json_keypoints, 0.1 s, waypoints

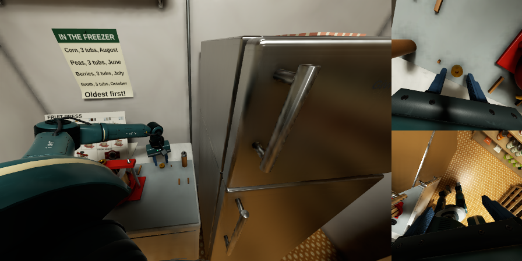R 282 -176 516, 0 1 -100, -9 -100 -1, 110. L 409 482 54, 0 -1 -100, -82 57 0, 46. Base. Head 34 34. Camera 103 50 588, 69 47 -55, 56 -83 0
{"right": {"points": [282.5, -177.0, 635.8, 288.3, -111.6, 516.2, 276.3, -241.1, 515.5]}, "left": {"points": [408.9, 482.9, 173.8, 381.8, 500.9, 53.8, 435.7, 463.4, 53.9]}, "base": [0.0, 0.0, 0.000], "head": [0.595, 0.586]}

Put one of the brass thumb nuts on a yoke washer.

{"right": {"points": [282.4, -178.0, 635.1, 288.4, -111.7, 515.9, 276.7, -241.2, 514.3]}, "left": {"points": [408.2, 482.6, 170.8, 381.9, 501.2, 50.6, 435.3, 463.2, 50.9]}, "base": [0.2, 0.0, -0.001], "head": [0.577, 0.589]}
